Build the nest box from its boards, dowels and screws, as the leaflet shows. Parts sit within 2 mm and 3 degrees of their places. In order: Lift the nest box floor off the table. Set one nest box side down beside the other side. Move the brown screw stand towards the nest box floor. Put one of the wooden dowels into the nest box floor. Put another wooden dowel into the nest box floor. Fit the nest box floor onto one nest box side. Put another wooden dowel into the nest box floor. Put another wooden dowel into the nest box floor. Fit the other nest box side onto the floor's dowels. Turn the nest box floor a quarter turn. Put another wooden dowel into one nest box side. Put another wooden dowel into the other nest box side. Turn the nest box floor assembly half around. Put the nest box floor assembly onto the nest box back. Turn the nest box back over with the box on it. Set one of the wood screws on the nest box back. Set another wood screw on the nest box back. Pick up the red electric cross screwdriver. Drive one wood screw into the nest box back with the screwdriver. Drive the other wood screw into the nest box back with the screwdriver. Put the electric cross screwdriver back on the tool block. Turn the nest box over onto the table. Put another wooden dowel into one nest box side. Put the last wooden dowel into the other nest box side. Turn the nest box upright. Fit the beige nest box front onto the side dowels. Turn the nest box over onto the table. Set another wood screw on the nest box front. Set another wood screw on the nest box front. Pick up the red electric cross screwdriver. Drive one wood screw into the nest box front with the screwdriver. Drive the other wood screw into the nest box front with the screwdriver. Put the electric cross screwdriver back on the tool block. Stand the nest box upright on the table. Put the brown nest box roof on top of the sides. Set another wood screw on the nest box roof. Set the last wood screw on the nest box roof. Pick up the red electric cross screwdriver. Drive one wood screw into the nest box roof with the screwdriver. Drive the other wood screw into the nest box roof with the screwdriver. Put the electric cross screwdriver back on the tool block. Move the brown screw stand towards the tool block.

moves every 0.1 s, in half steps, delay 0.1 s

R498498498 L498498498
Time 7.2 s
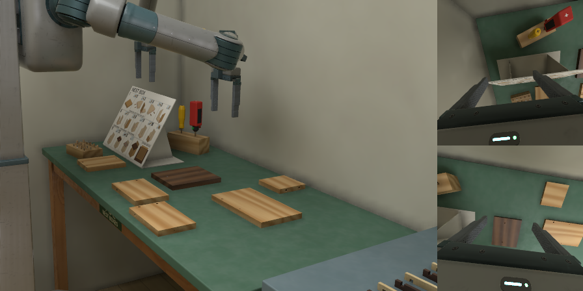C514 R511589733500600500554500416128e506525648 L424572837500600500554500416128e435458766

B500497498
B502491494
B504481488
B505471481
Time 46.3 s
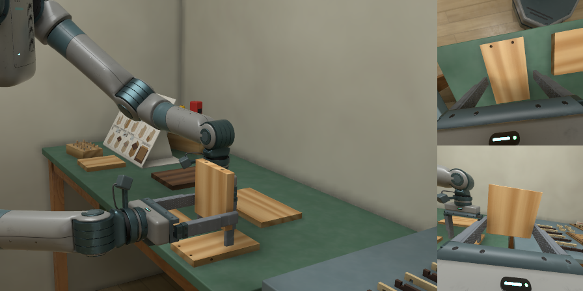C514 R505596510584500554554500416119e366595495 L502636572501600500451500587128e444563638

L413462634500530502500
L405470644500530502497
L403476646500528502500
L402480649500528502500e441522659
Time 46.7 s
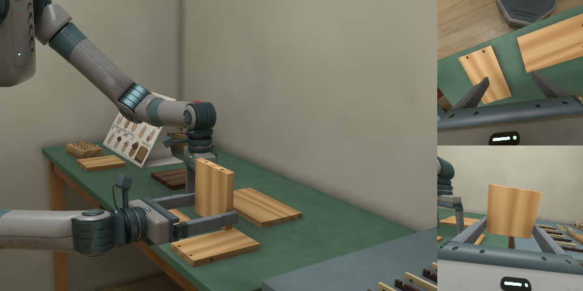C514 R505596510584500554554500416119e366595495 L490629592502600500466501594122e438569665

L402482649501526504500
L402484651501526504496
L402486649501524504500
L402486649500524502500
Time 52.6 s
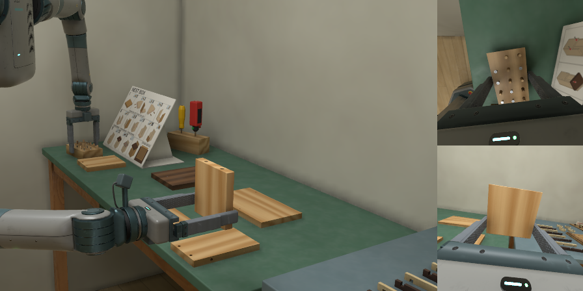C514 R505595510584500554554500416119e366595494 L367644787500600500575500566101e364496758

hold
hold
hold
L498496498500500500460
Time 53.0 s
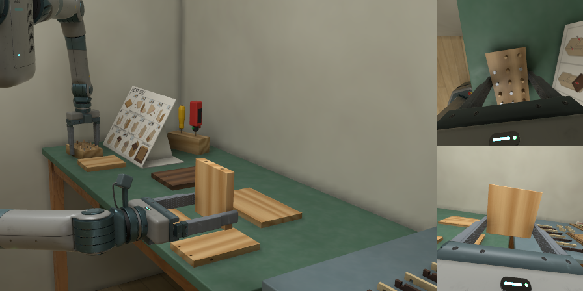C514 R505595510584500554554500416119e366595494 L367645787500600500575500566101e363497758

L498496498500500500460
L498496498500500500490
L498496498500500500490
L498496498500500500490
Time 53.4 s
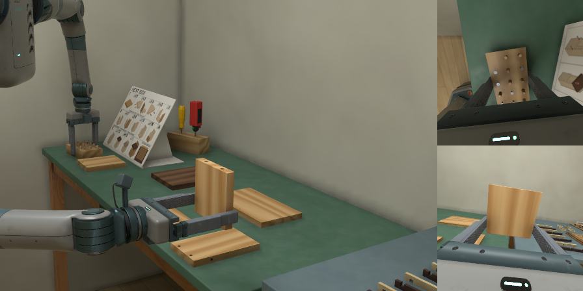C514 R505595510584500554554500416119e366595494 L366644787500600500575500566090e363497758

hold
hold
L500472498
L500446498
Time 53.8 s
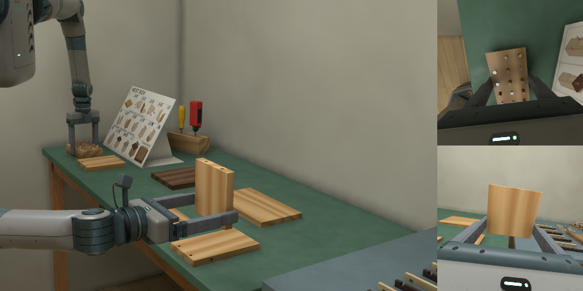C514 R505595510584500554554500416119e366596494 L366644787500600500575500566090e363497758

L501428496500488500500
L502422491500474500500
L507434478500454500500
L515448466500438500500
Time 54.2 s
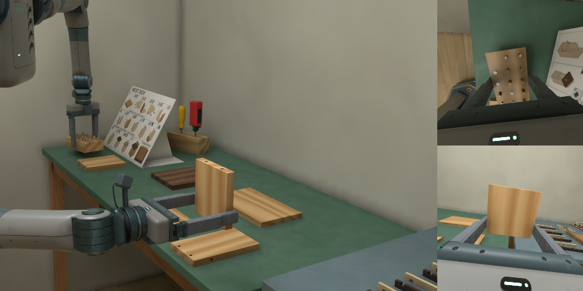C514 R505596510584500554554500416119e366595494 L367633786500600500567500574090e368486758

L524462452500428500500
L532470442500424500500
L537474435500422500500
L541476427500422500500
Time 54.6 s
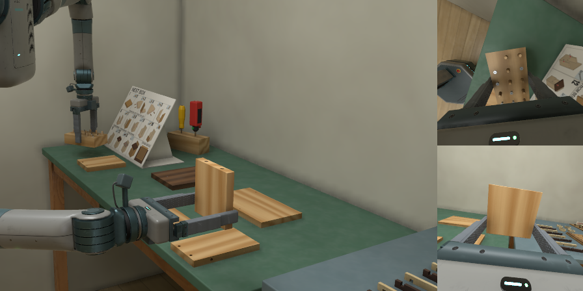C514 R505595510584500554554500416119e366595494 L372629778500600500531500595090e374479756

L542480423498422500500
L543482419498422500500
L547484416498422498500
L547484416500422500500
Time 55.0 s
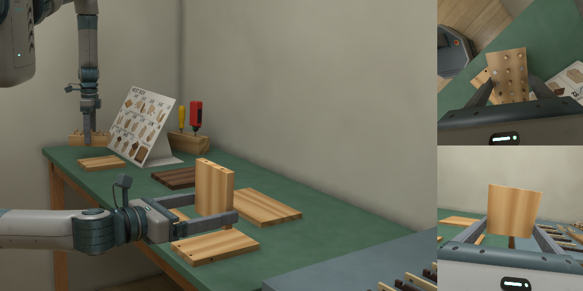C514 R505595510584500554554500416119e366595494 L380626765500600500487500599090e379474755

L548486413500422500500e490490500
L550488411500422500500e474498504
L549490407498422498500e455510508
L551490407498422498500e453522508
